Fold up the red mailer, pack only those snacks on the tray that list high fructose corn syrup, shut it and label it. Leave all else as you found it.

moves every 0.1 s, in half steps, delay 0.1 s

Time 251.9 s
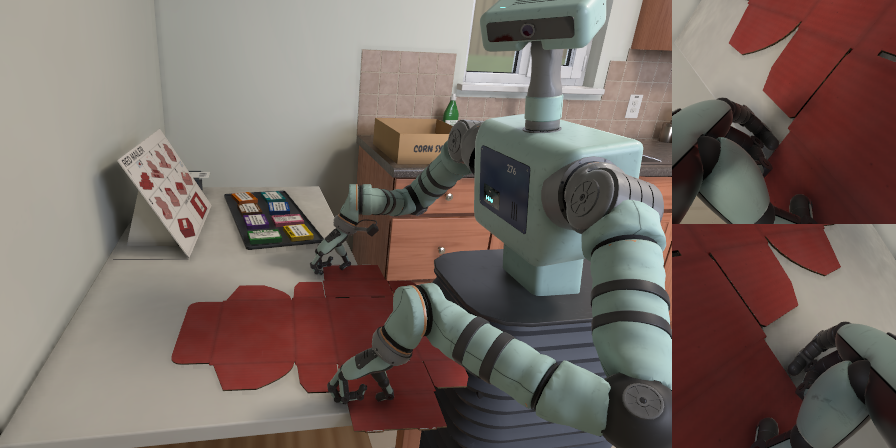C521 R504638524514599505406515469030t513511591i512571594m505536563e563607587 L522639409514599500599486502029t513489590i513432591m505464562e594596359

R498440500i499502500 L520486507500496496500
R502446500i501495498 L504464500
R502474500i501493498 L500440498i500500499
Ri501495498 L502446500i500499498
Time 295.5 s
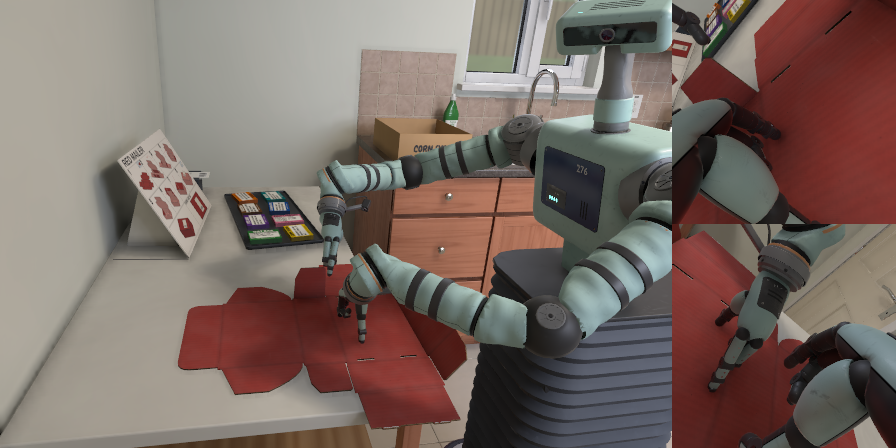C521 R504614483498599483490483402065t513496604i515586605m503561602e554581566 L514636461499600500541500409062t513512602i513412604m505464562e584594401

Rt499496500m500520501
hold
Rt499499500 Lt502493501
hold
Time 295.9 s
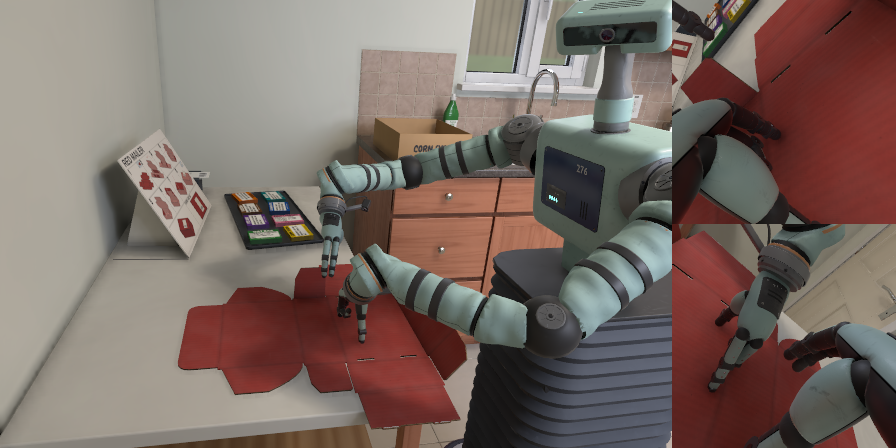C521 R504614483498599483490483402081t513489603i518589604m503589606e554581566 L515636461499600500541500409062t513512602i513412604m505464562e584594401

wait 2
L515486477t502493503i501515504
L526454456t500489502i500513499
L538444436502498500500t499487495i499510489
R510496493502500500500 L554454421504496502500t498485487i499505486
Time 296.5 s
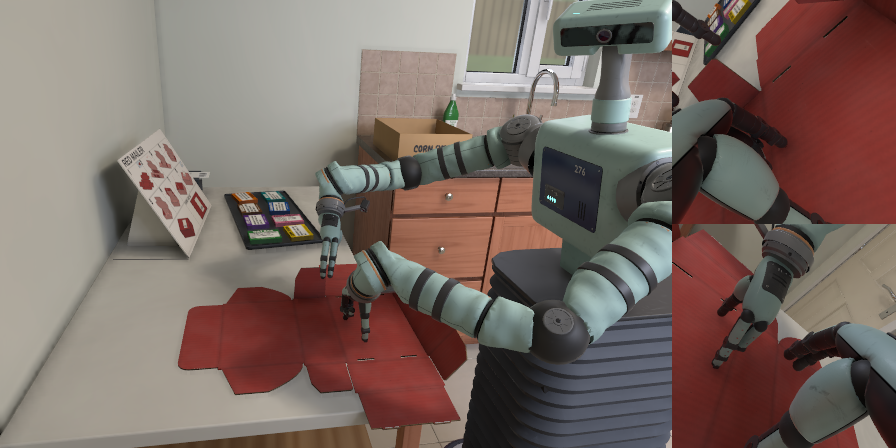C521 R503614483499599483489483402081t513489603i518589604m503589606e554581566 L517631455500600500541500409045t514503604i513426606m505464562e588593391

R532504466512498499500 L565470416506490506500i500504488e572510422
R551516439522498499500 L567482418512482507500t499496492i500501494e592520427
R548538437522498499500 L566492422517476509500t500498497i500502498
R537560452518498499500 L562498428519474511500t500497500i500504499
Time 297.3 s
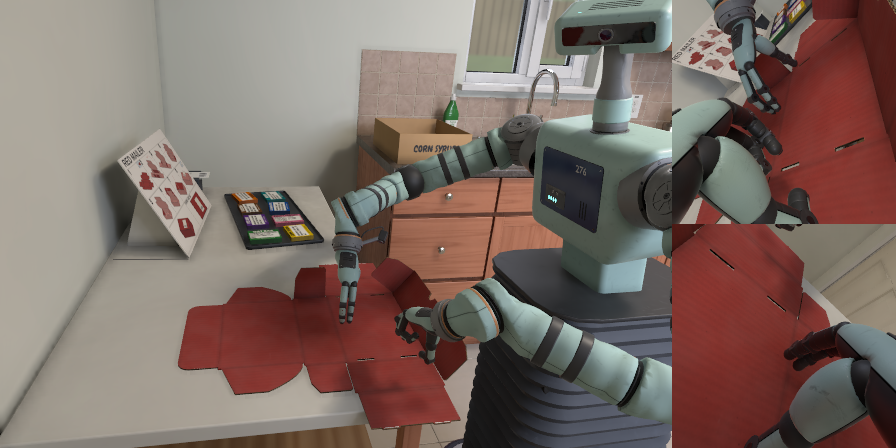C521 R514633470500600500491500400081t513489603i518589604m503589606e554586554 L542625425483597517563524426020t513484591i514439590m505463561e627599368

R504530504 L591510483510474507500t500503500e625516507
L591516515506476502500e610524524
Rm502500502 L555514553500478496500e555548549
Rm503500502 L510508576496480494500e496564566
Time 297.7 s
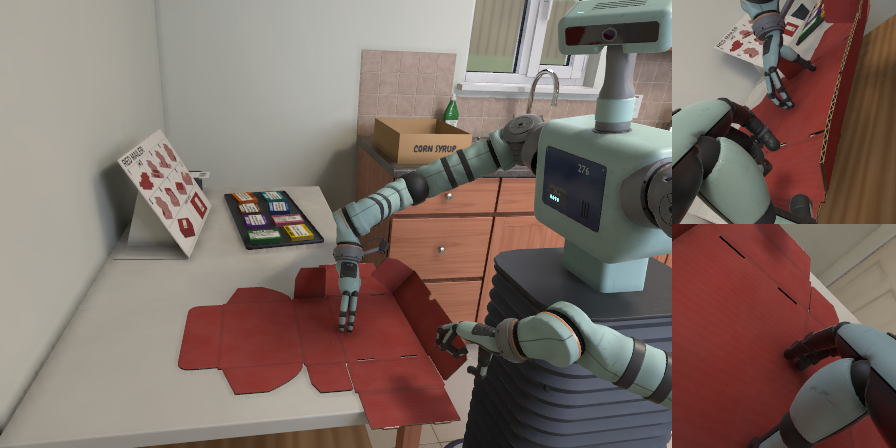C521 R514636470499600497491497400081t511489603i518589604m501590604e555589553 L562628423473594520575534444028t513489591i513433592m505463562e655607373

Rt502501501m503500503 L465498554496490494500e446542541
Rt502502501 L435490520498504494500e416508503
Rm503500503 L428478510498512494500
L433468516498516496500
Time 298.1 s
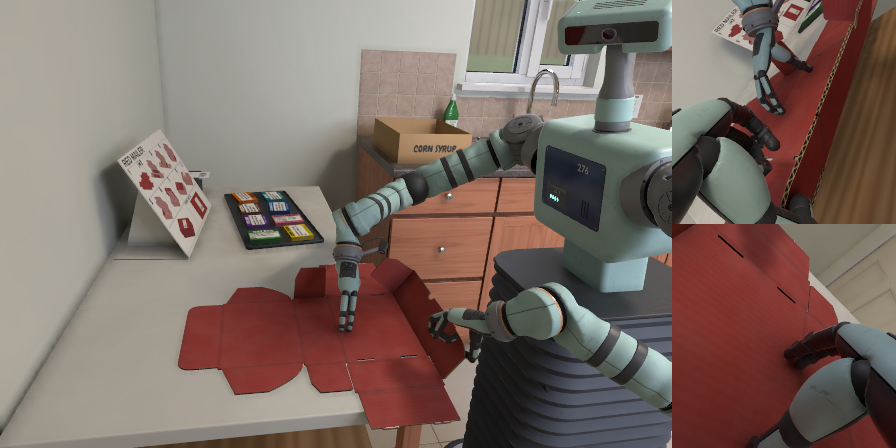C521 R514636470499600497491497400081t512489603i518589604m503590604e555589554 L553627433476596516579529446028t513489591i513433592m505463562e639611377

L440468536500518498500
L449476555500518500500
Rt501503501 L466490570496520496500
L482506577491522490500t500499499e426498536
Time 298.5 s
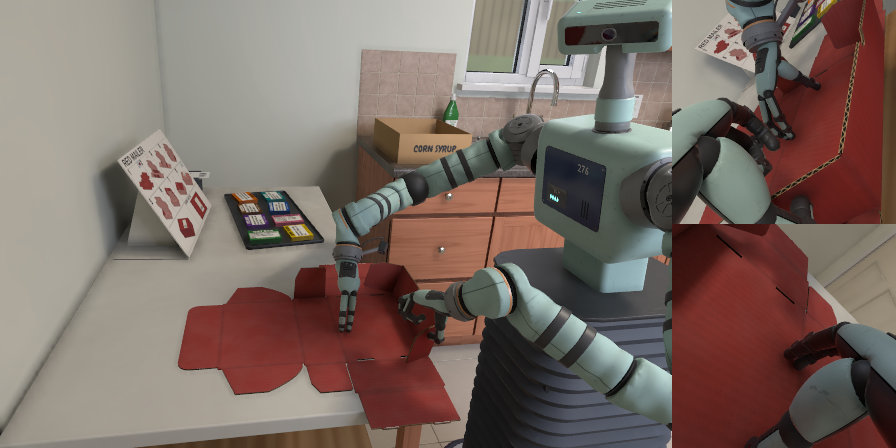C521 R514636470499600497490496401081t513488603i518589604m504589605e555589554 L542622442480596518571527435029t513489591i513433592m505463562e620608380

L502520576492524492500e450508539
Rt501503501 L520528571496526496500
L533538556496524496500
Rt501504501 L540542540494522494500
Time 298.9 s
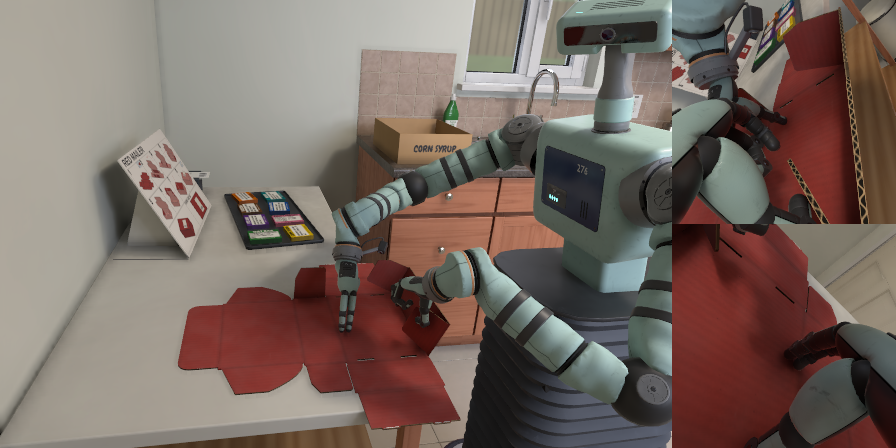C521 R513636470499600497490497401081t513489603i518589604m504590605e555589554 L544627459488598515558519421028t513488590i513433592m505463562e613610387

L531532522496518496500t500501500
Rm501501502 L512512507500512498500t501501500
Rm501500503 L485476481502504500500
L465446454504500502500
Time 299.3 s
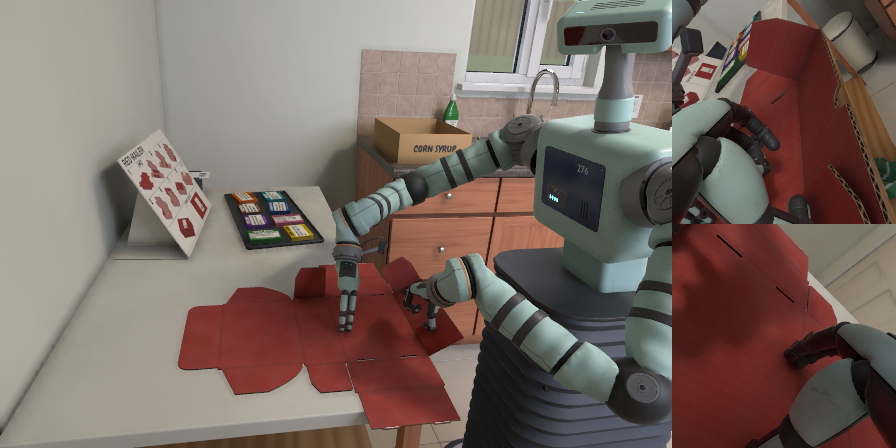C521 R514636470499600497490497401081t513489603i518589604m504590605e555589554 L549632463492599514549516414028t512489590i513433592m505463562e612609386

L470444428504500502500t501501500e495464456
L479460415504500502500e513470455
L460486428506500504500
Rt501504501 L435506444506500504500
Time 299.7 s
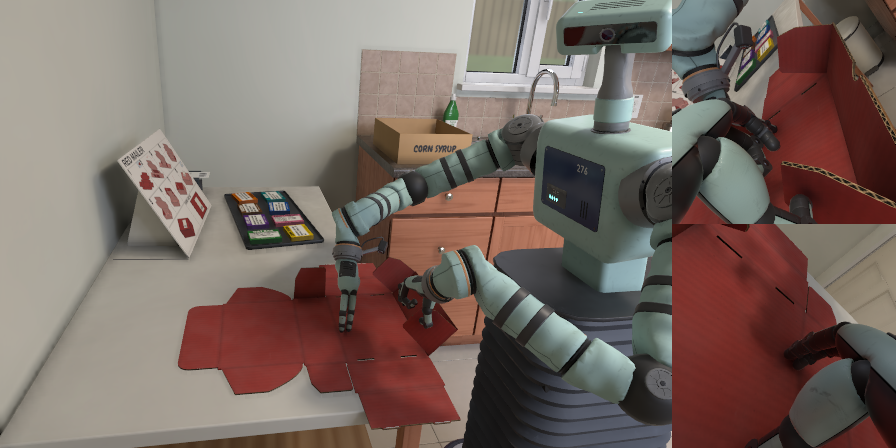C521 R514636470499600496491496401081t513489603i518589604m503590606e555589554 L542622448490598517549519415029t513489590i513433592m505463562e612603378

Rt501504501 L423514450506500504500
Rm502500501 L423516450506500504500
L427518448506500504500
Rt501505501 L431520444508498506500
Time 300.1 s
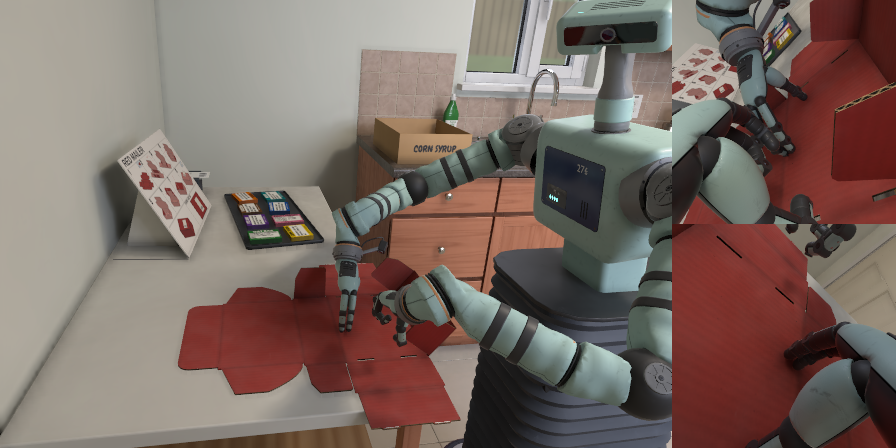C521 R513636470499600496491496401081t513489603i518589604m504590606e555589554 L526625437488597522548525416029t513489591i513433592m505463562e606601381

L432522440508498508500
Rt500506501 L434522438508498508500
L438524435508498506500
Rm501499502 L444524439508500506500
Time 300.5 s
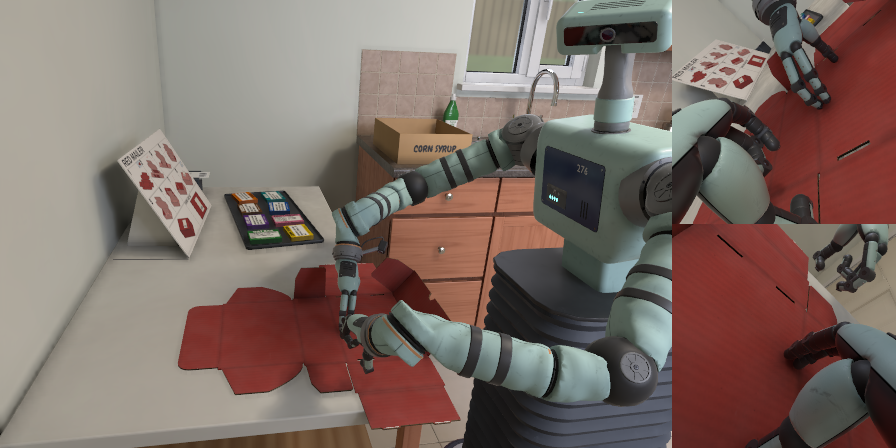C521 R513636470499600497491497400081t513490603i518589604m504591605e555589554 L511630424484594529547534418029t513489591i513433592m505463562e597598386

Rt500504500 L466516464
L487506489500498502500
R504528500
Rm501498502
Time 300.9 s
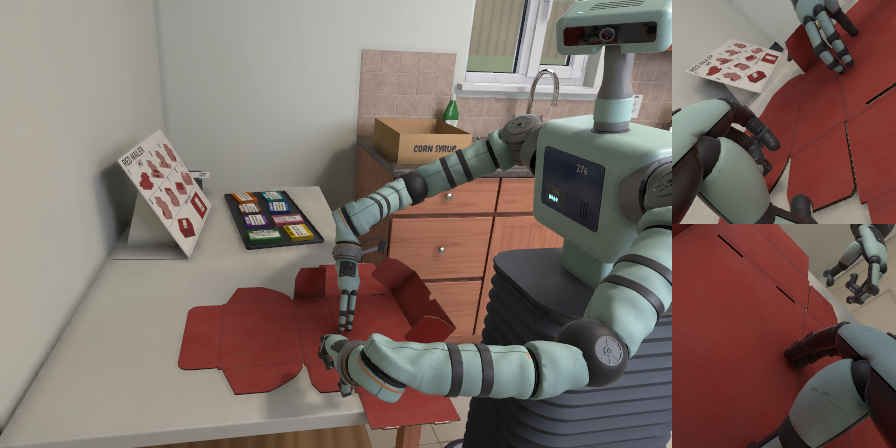C521 R513636470499600497491497400081t513490602i518589604m504591605e555589554 L505632418481593533546538420029t513489591i513433592m505463562e594596388

hold
Rm501497502
L498502496
L498504496
hold
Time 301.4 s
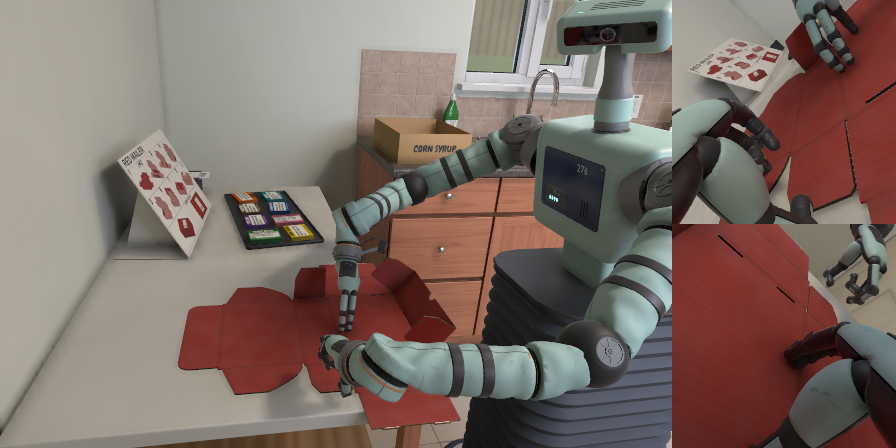C521 R514636470499600497491497400081t513489602i518589604m503591605e555589554 L505633417481593532546537420029t513489591i513433592m505463562e593596388

Rt500505501m501497502
L498500498
Rm501496502
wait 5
Rm501496503
hold
Rm501495503
hold
hold
L500504498
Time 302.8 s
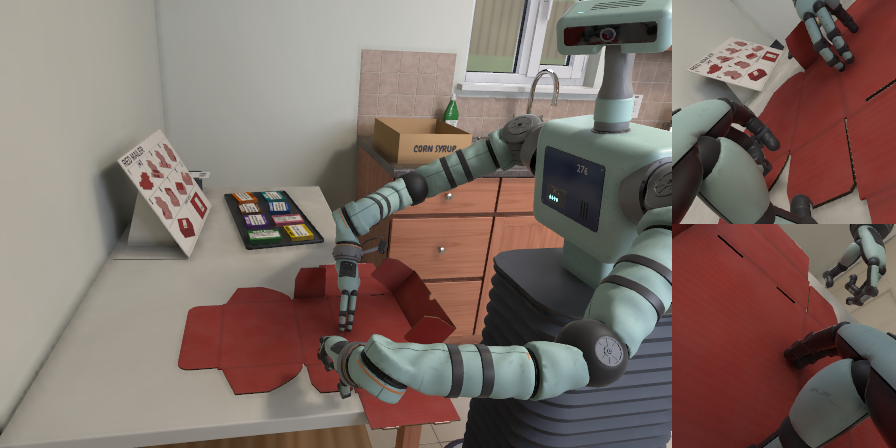C521 R514636470499600497491497400081t513489602i518589604m503590605e555589554 L505633417481593532546537420029t513489591i513433592m505463562e593596388

Rt499505501 L500518500
L498532500
L498524504
L496508508
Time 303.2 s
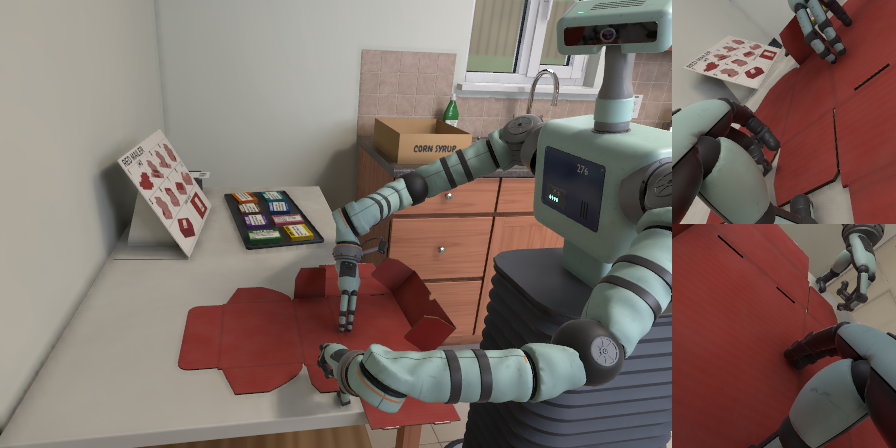C521 R514636470499600497491497400081t513489602i518589604m503590605e555589554 L505637418481593532546537420029t513489590i513433592m505463562e593597390

Rm502495503 L497506514
Rt500505501 L495506516
Rm502494503 L497506512
L496504508504500502500t501499500
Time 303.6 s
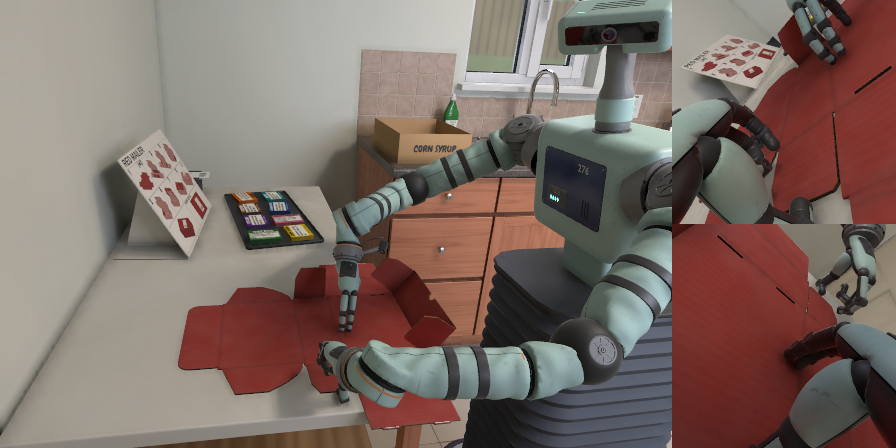C521 R514636470499600497490497401081t512489602i518589604m503589605e555589554 L505637419481593531547537419030t512491591i513433592m505463562e593597391

L498492504514500507500t501498500
Rm502496502 L500478502525500513500
L500464504531500516500t502497499
L499454510533500518500t502496499
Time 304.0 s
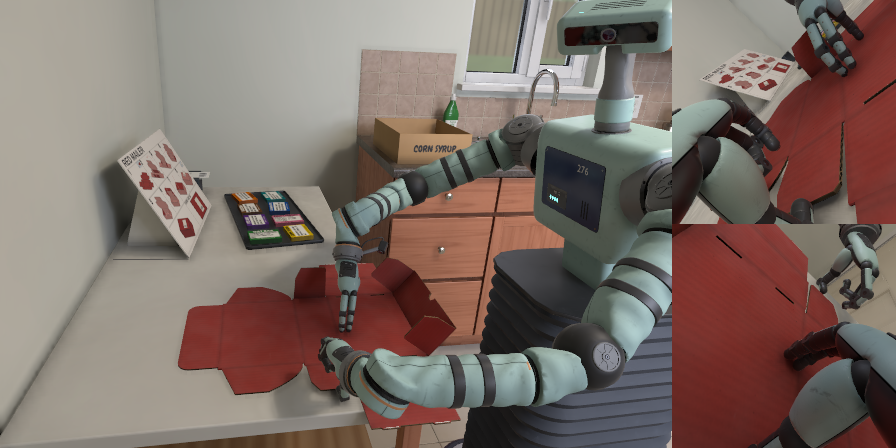C521 R514636470499600497490497401081t513489602i518589604m503589605e555589554 L505632419474586545543552426030t512491591i513433592m505463562e595600391

L497452520529500516500
L496452528523500513500
Rt500505501 L492460539
Rm502497503 L490468543506500502500
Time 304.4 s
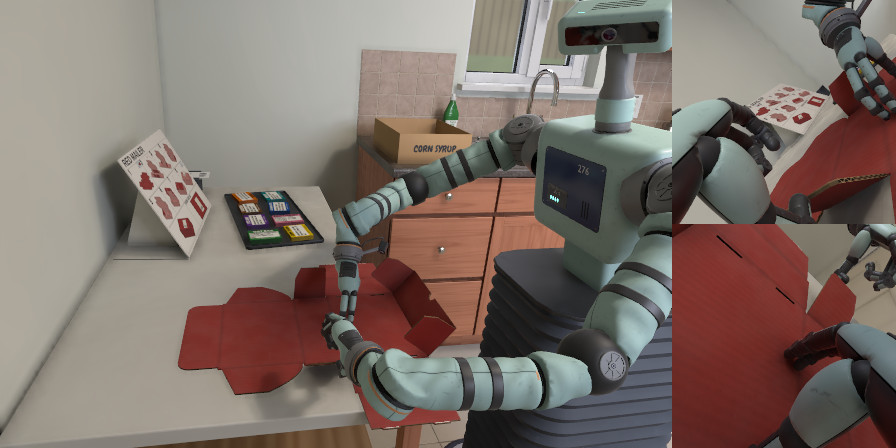C521 R514636470499600497490497401081t513489602i518589604m503589605e555589554 L504621424467575557538566435027t513487590i513433592m505463562e596602392

L492476541
L494484530
L498488500t501501500
Rm502496502 L504492470t500501500
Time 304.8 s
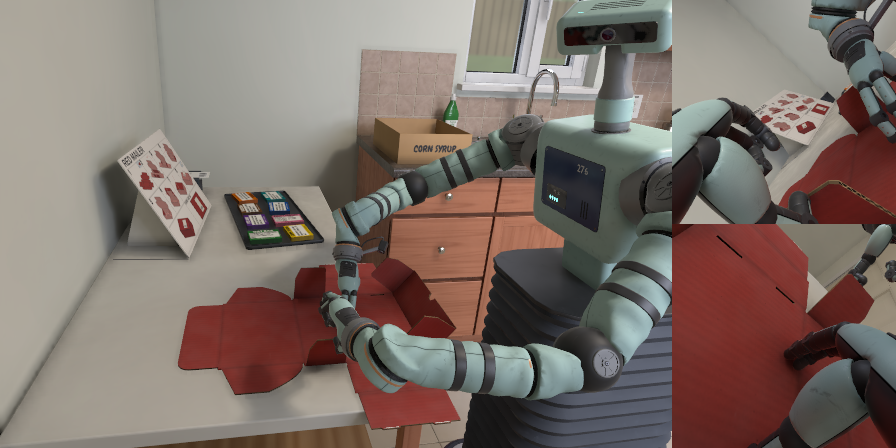C521 R514636470499600497490497401081t513490602i518589604m504590606e555589554 L503617429466575558537567435027t514487590i513433592m505463562e596602393

L506510458t500501500
L506530458t499501500
L506538460
L504542464
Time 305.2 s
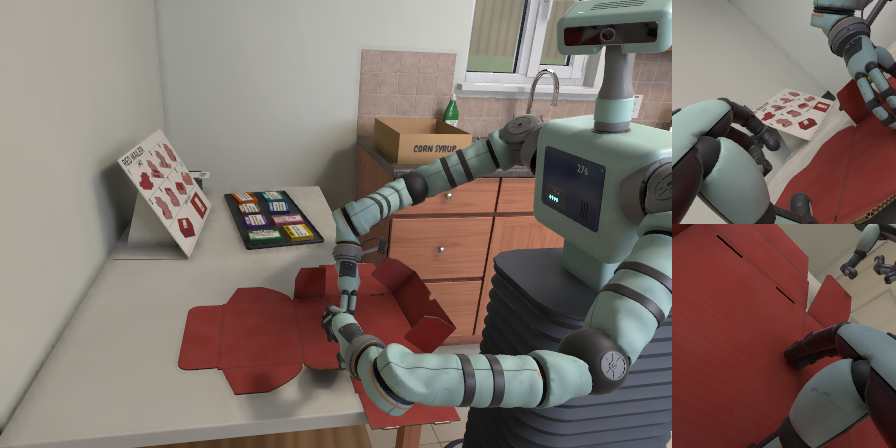C521 R514636470499600497490497401081t513490602i518589604m504590605e555589554 L505622420466574558537567436028t513488590i513433592m505463562e596602391

L501554478
L500562492
L498540498
hold
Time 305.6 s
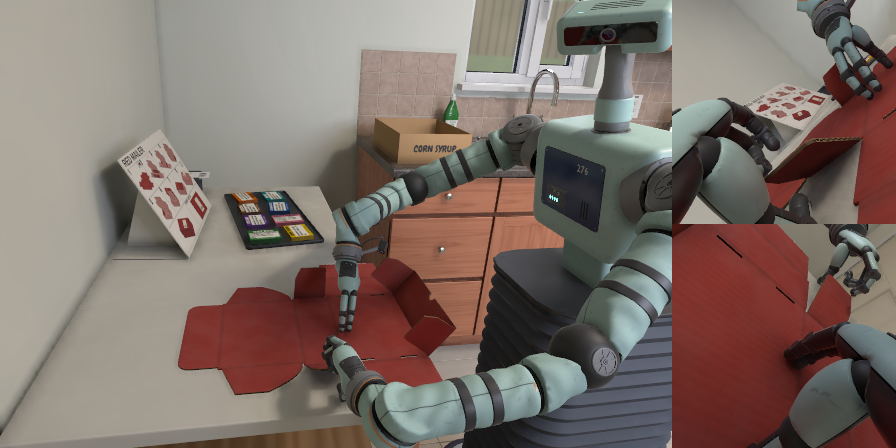C521 R514636470499600497490497401081t513490602i518589604m504590605e555589554 L505633417466574558537567436028t513488590i513433592m505463562e594601394

Lt500501500
Rm502496502
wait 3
Lt499502500
L500502504
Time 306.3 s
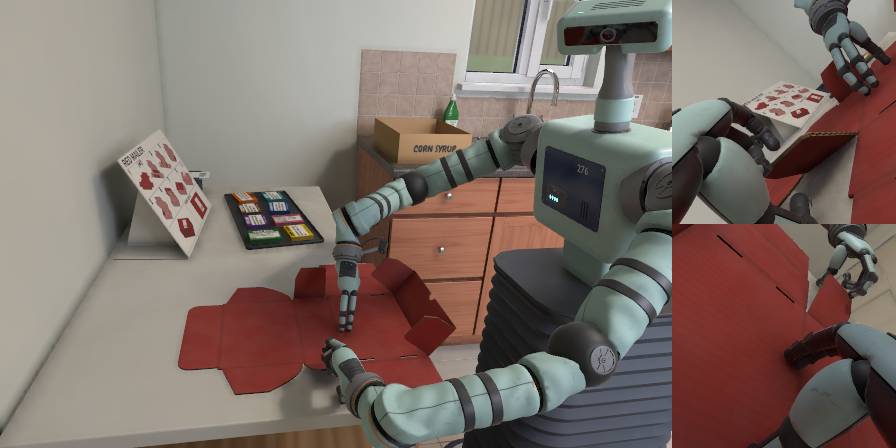C521 R514636470499600497490497401081t513490602i518589604m503590605e555589554 L505633417466574558537567436028t513488590i513433592m505463562e594601394

L495500524
L491494547
L489472553496500496500
L489448551490500495500t501500500
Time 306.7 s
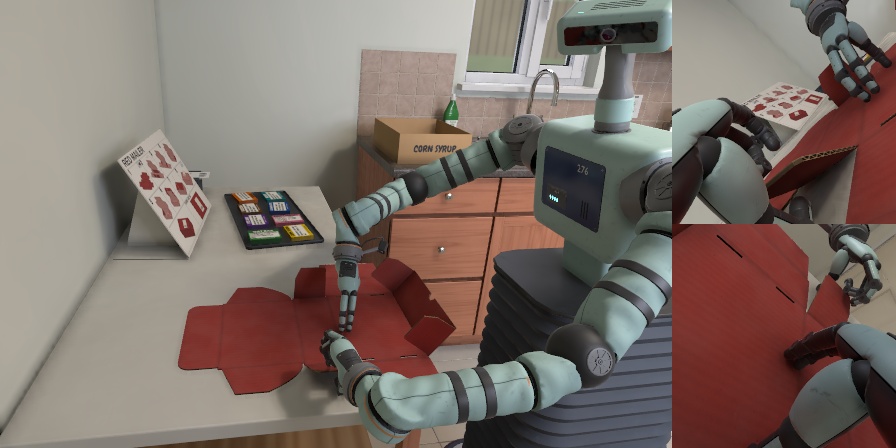C521 R513636470499600497490497400081t513490602i518589604m504590605e555589554 L504630425467576556538565434029t512490591i513433592m505463562e595603395

L489452557481500491500t501499500
L488468565475500485500
L484490571473500484500
L484510571473500484500
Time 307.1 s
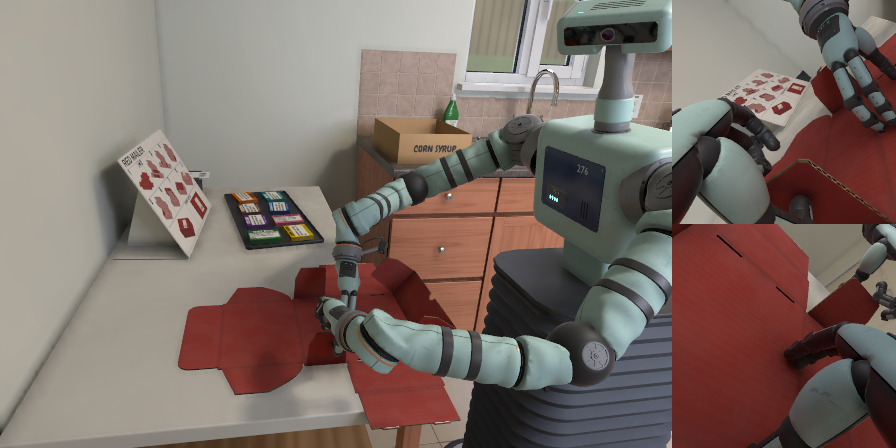C521 R513636470499600497490497400081t513490602i518589604m504590605e555589554 L501624439475588542544548424029t513489591i513433592m505463562e592600396

L486528565471500482500
L489542555471500482500
L492546539473500486500
L493544524475500487500
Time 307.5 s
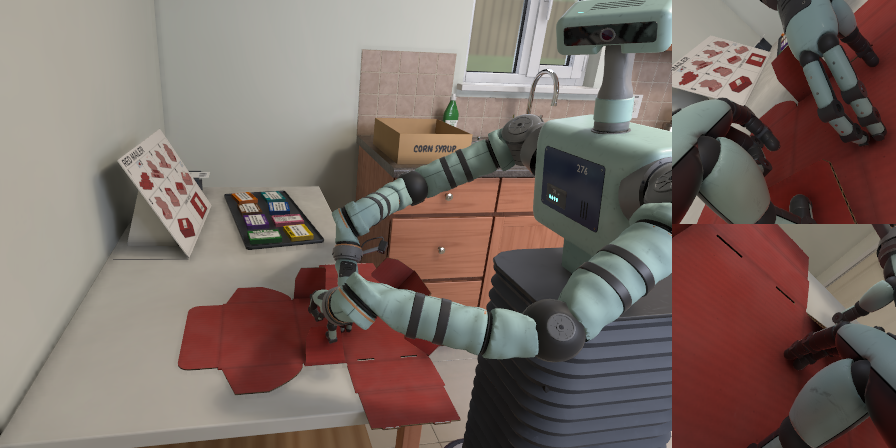C521 R513636470499600497490497400081t513490602i518589604m504590605e555589554 L499633451488597522548525416028t513489591i513433592m505463562e584595403

L495528512485500491500
R504522502t500511504i500493502m501495502 L498506500
R502490504t500516503i500487502m500490501 L503476482502500502500
R500452506t500518502i500485501m500487500 L506448464506500504500
